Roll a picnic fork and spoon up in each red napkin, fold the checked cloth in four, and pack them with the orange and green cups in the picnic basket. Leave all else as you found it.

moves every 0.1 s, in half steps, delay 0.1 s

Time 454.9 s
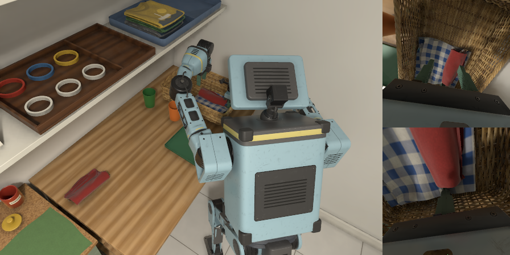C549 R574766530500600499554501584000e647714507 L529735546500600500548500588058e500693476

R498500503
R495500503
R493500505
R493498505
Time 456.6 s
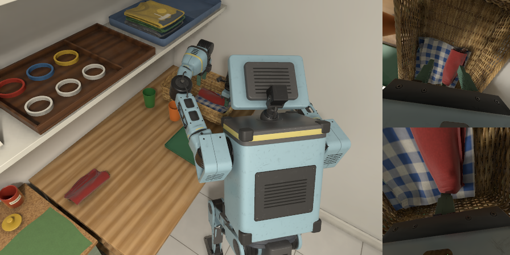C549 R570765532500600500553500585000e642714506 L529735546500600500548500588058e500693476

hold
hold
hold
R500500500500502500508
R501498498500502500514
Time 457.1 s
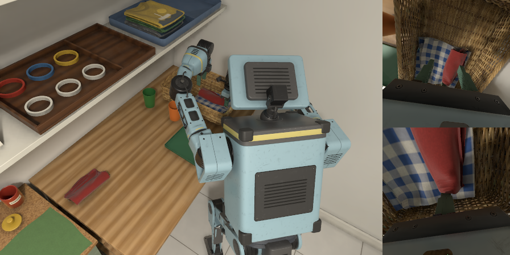C549 R569765532500600500554500584000e642714506 L529735546500600500548500588058e500693476

hold
R502494501500500500506
R502482501
R499470502500500500503
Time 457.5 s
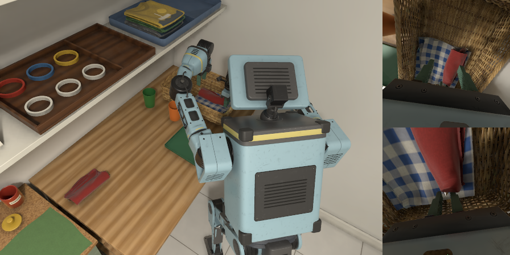C549 R570764532500600500554500584020e642713506 L529735546500600500548500588058e500693476

R496468502
R496470502
R495474503
R492476504
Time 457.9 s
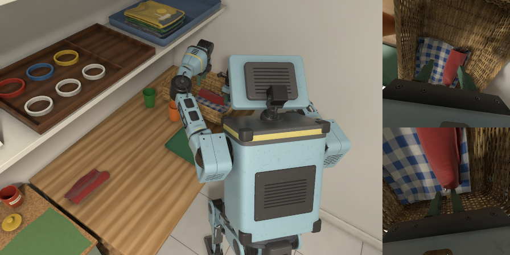C549 R569757533500600500554500584023e641710506 L529735546500600500548500588058e500693476

R491480505
R493484505
hold
R499496502
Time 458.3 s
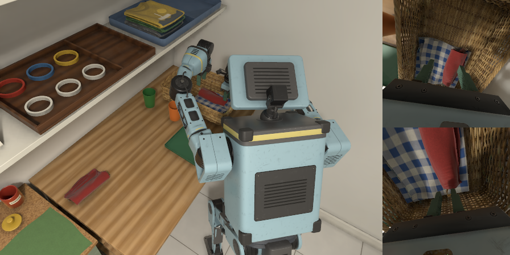C549 R568753534500600500554500584023e639708506 L529735546500600500548500588058e500693476

hold
R500500500
hold
hold
R508508496
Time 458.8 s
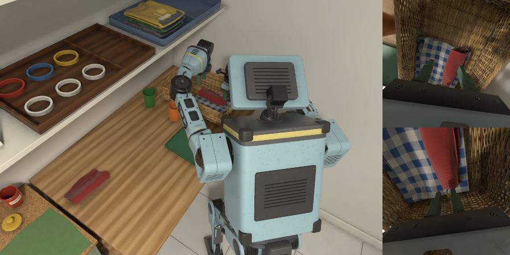C549 R567753534500600500554500584023e639708506 L529735546500600500548500588058e500693476

R516518490500500503500
R520526488e531510506
R520530488
R516534490
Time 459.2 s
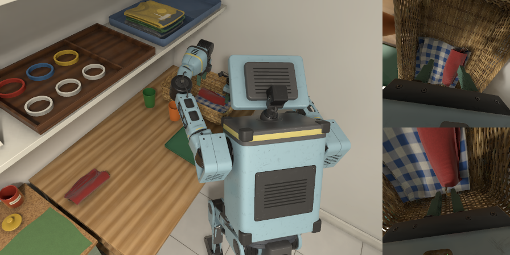C549 R571757532499600500554500584023e643710506 L529735546500600500548500588058e500693476

R511536493
R508534496
R505528497
R501516498
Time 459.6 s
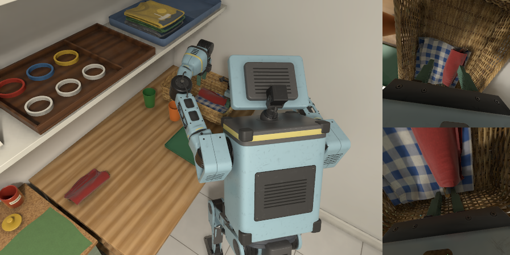C549 R573765530499600500554500584023e647714507 L529735546500600500548500588058e500693476

hold
R500500500
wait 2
R500502500
hold
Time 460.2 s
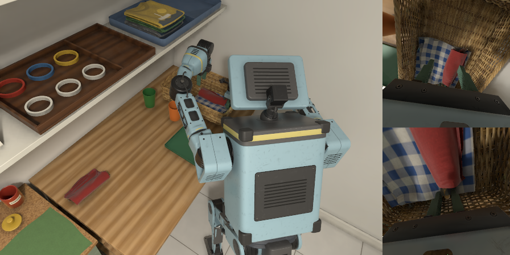C549 R573766530499600500554500584023e647715507 L529735546500600500548500588058e500693476

R500504500
hold
R500504500
R500502500500500500497
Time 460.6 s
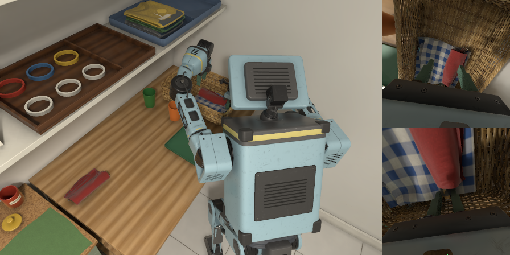C549 R573767530499600500554500584023e647715507 L529735546500600500548500588058e500693476

R500502500500500500509
R500502500
R500504500
R500504500
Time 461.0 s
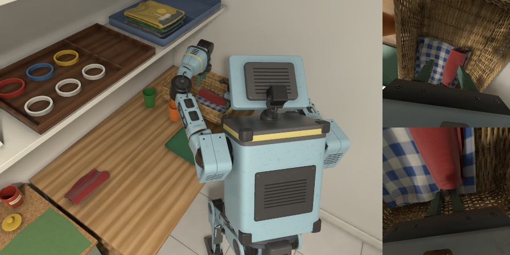C549 R573767530499600500554500584022e647716507 L529735546500600500548500588058e500693476

R500504500
R500506500500500497500
hold
R500500500500500500500
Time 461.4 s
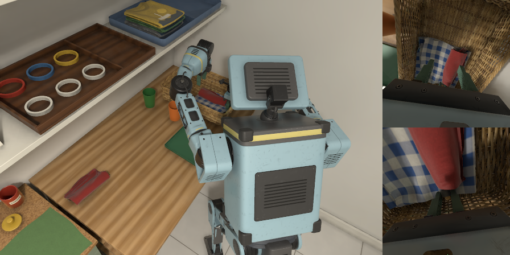C549 R573768530500600500554500584022e647716507 L529735546500600500548500588058e500693476

hold
hold
hold
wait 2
R500502500500500500497
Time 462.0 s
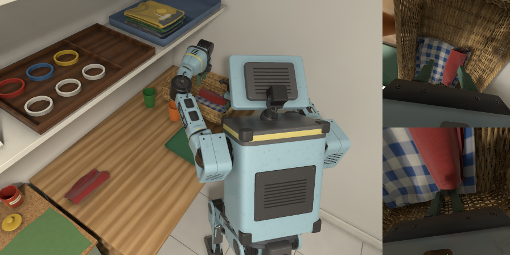C549 R573767530500600500554500584022e647716507 L529735546500600500548500588058e500693476

R500502500500500500496
hold
hold
R500502500500500500497
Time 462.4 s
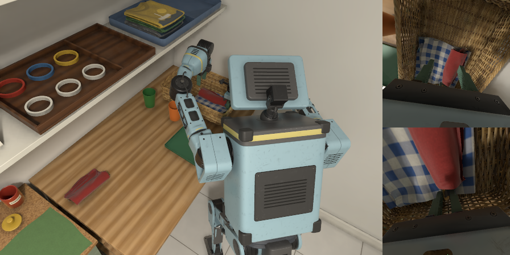C549 R573767530500600500554500584018e647716507 L529735546500600500548500588058e500693476

R500500500500500500509
R500502500500500500497
R500502500
hold
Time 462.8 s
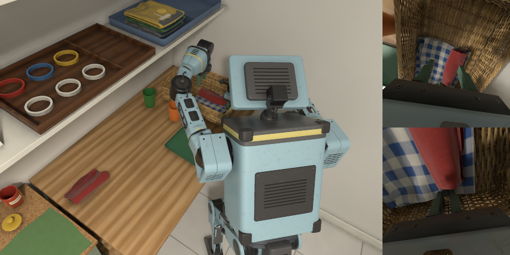C549 R573768530500600500554500584013e647716507 L529735546500600500548500588058e500693476

R500502500498500499497
hold
hold
R502502501500500500497
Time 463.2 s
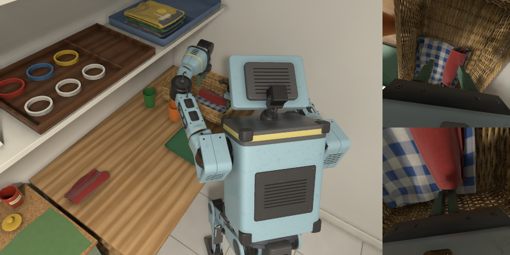C549 R573767530500600500554500584010e647716507 L529735546500600500548500588058e500693476

hold
R500502500500500500504
R500502500
hold
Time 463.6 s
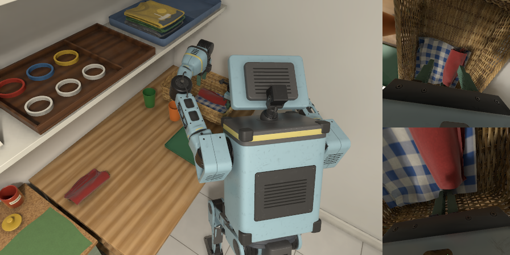C549 R573767530500600500554500584007e647716507 L529735546500600500548500588058e500693476

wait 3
R500500503
R500496503500502500511
hold
R502498501
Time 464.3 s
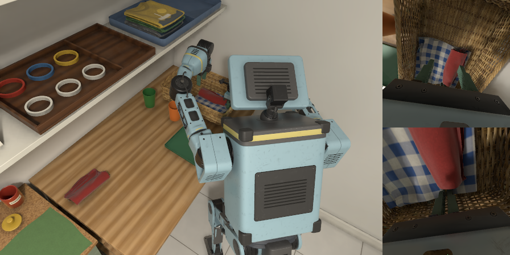C549 R573767530500600500554500584008e647715507 L529735546500600500548500588058e500693476

hold
R500500500
hold
R500500500500500500507
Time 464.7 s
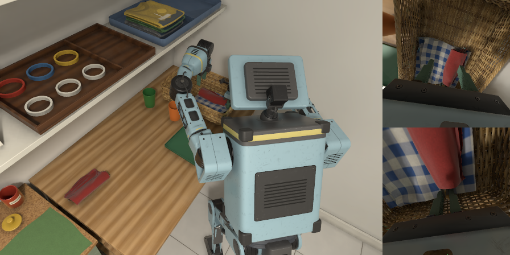C549 R574767531500600500555500584019e647715507 L529735546500600500548500588058e500693476

hold
R500502500
R500504500
R500506500
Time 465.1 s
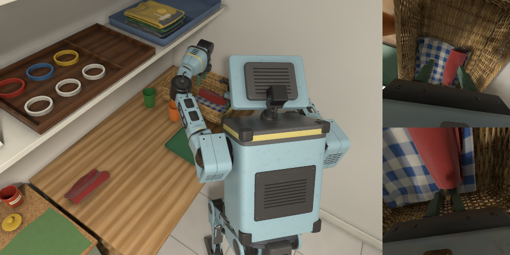C549 R574767531500600500555500584026e647715507 L529735546500600500548500588058e500693476

hold
R500504500
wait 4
R500504500
R500506500
hold
hold
R500506500500500500497
R500506500500500500496
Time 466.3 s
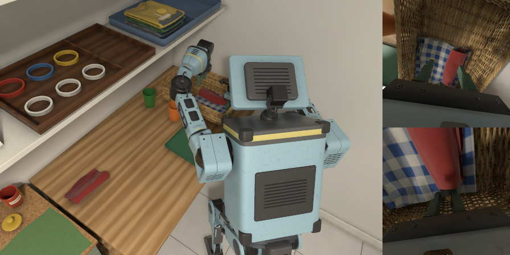C549 R574768531500600500555500584026e647716507 L529735546500600500548500588058e500693476

R500508500498500499508
R500506500498500499497
hold
hold
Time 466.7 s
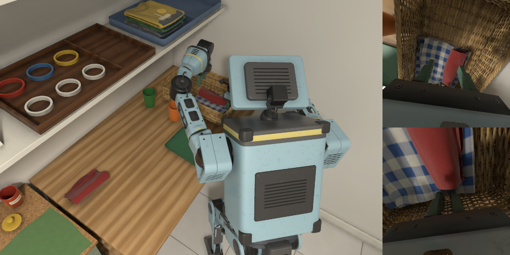C549 R574768531500600500555500584022e647716507 L529735545500600500548500588058e500693476

R500506500500500500497
hold
R498508499500500500497
hold
